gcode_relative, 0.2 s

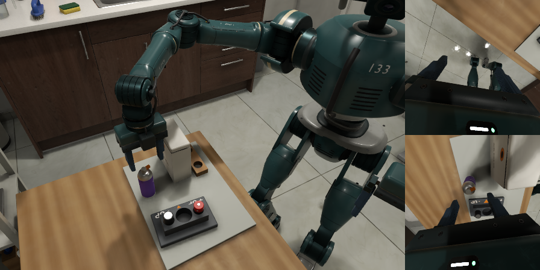R 566 -277 162, 1 0 -100, -96 28 -1, 66. L 425 231 250, 0 0 -100, 0 -100 0, 110. Base. Camera 834 153 705, -54 -49 -68, -67 74 1

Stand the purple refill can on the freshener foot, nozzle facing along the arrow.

T1 G91 G1 X2.7 Y-9.4 Z-6.3 A-0.4 B0.2 C-1.3 S65.6
